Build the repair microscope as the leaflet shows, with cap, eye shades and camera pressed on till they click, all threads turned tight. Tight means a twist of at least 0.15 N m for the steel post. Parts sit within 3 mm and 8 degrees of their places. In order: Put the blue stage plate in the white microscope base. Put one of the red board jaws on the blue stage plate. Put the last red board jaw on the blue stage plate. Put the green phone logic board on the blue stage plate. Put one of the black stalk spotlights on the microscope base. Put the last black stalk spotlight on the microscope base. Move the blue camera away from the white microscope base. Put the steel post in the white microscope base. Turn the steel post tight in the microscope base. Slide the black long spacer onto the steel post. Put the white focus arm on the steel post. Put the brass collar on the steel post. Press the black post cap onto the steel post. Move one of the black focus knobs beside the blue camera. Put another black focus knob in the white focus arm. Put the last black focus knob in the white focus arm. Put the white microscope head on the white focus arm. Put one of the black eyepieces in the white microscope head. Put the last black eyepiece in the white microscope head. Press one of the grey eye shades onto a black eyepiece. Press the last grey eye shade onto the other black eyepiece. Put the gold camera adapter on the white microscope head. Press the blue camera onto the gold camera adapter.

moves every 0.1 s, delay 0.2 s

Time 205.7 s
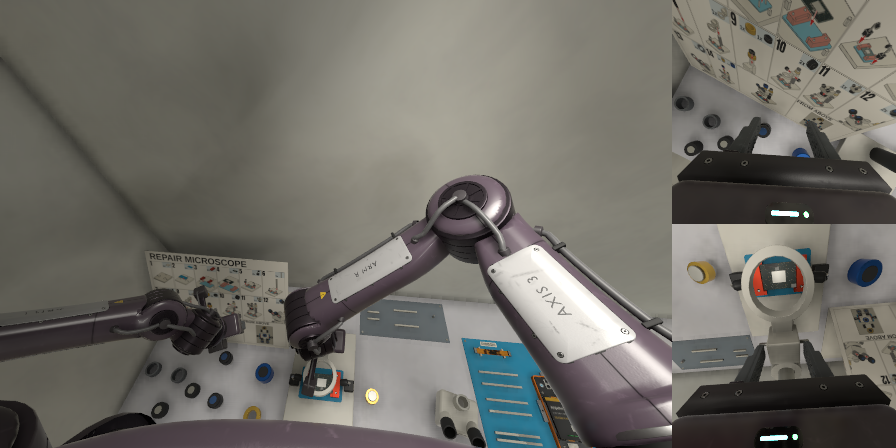C548 R493666304502597526400500507054e546553307 L429671307491594533596499527066e376560260 E505548

R503483498 L516517461503529496500
R506491497500502500500 L518518457504533496500
R521497495498510501500 L520520454507536496500
R540500493497520502500 L520521453510538496500
R553507497496528503500 L520520453511536496500e503518499
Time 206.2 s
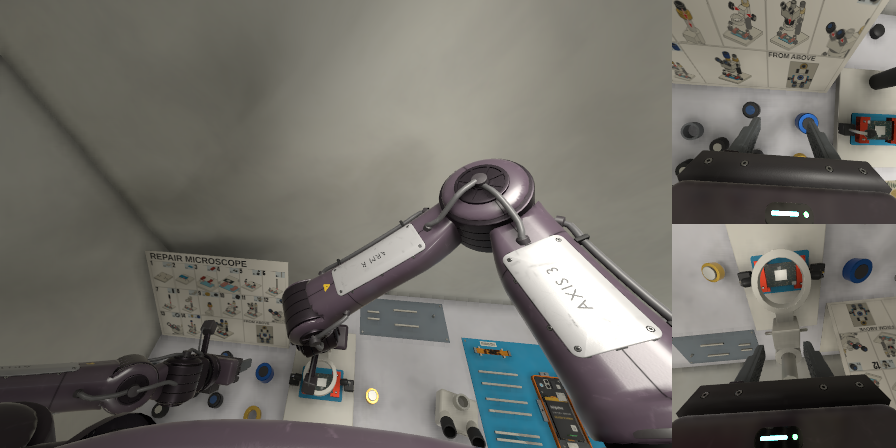C547 R497659303503597525401500513054e551548308 L437681288516592536597493475066e375560253 E505548

R557514503496533503500 L519518456512532496500e505522500
R556521509497535502500 L516517464511526497500e506523502
R552524514497536501500 L511516474509519498500e506521500
R551525516497537500500 L506514484505511499500e505516499
R551524517498537499500e535519487 L502512493502504500500
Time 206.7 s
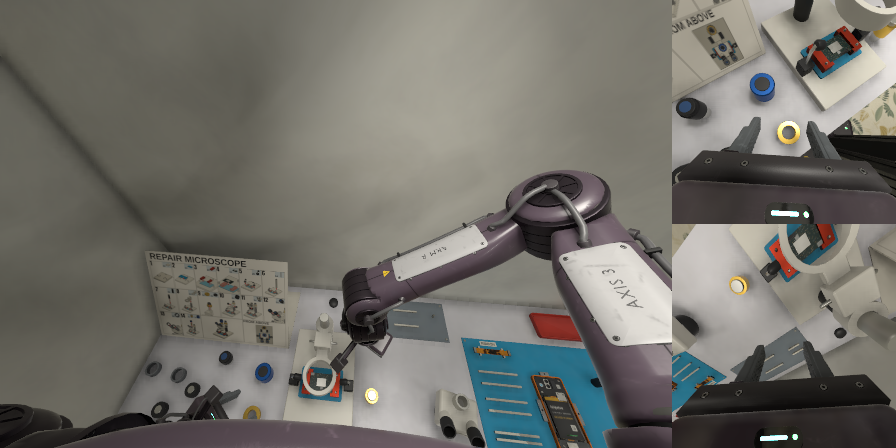C548 R526668307511598514427498569054e575554307 L446691268541583538569499428066e376571253 E505548

R552523515499537498500e535523484 L501507499
R554522513500537497500e530521483 L501502499500500500500
R553519510501534496500
R548515507501530496500
R539511505501525496500
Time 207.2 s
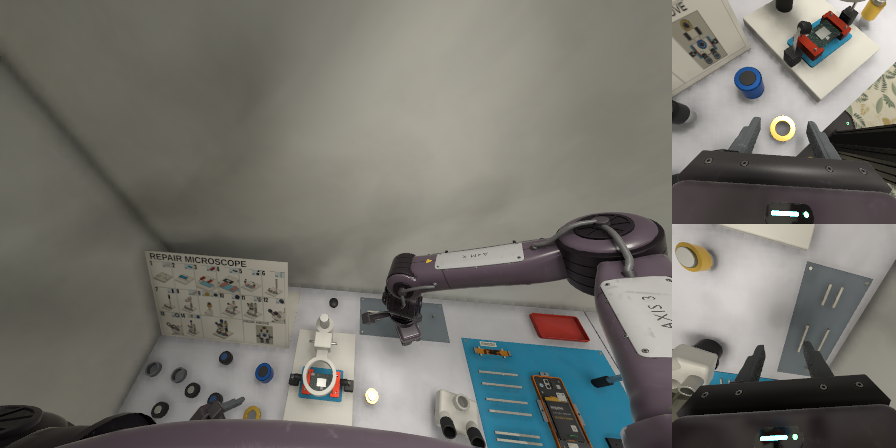C548 R557682316521598500495501600054e593564299 L446694266543582538566500425066e378575253 E505548

R531508504501520497500
R522505502501513498500
R514503501501508498500
R507502500500504499500
R502500499500501500500
